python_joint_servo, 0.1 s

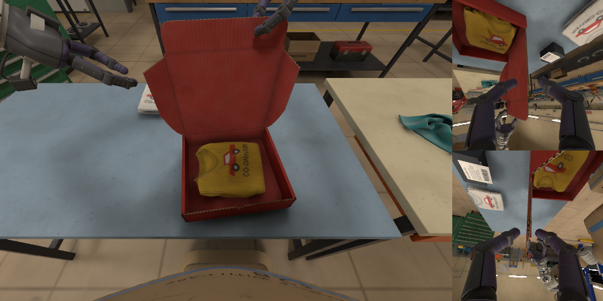R joints 131 4 -131 37 -32 86 -14, 512 -63 370, -6 64 -77, -99 -15 -5, 26, tips 0 -22 146, 0 21 146. L joints 144 59 -112 119 -49 20 22, 435 204 306, 46 -56 -69, 80 59 5, 36, tips 0 26 146, 0 -26 146. Torso joints 423. Base. Head 0 52. Camera 104 1 485, 61 0 -79, 0 -100 0
right.servo_j([2.282, 0.062, -2.279, 0.645, -0.562, 1.504, -0.250])
right.gripper.move(0.026)
right.move_thumb(0.000, -0.022, 0.146)
right.move_index(0.000, 0.021, 0.146)
left.servo_j([2.505, 1.023, -1.947, 2.081, -0.851, 0.357, 0.385])
left.gripper.move(0.036)
left.move_thumb(0.000, 0.026, 0.146)
left.move_index(0.000, -0.026, 0.146)
torso.move(0.423)
base.move(0.000, 0.000, 0.000)
head.move(-0.001, 0.907)

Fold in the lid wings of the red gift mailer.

right.servo_j([2.283, 0.063, -2.280, 0.645, -0.562, 1.506, -0.250])
right.gripper.move(0.025)
right.move_thumb(0.000, -0.019, 0.146)
right.move_index(0.000, 0.019, 0.146)
left.move_thumb(0.000, 0.027, 0.146)
left.move_index(0.000, -0.026, 0.147)
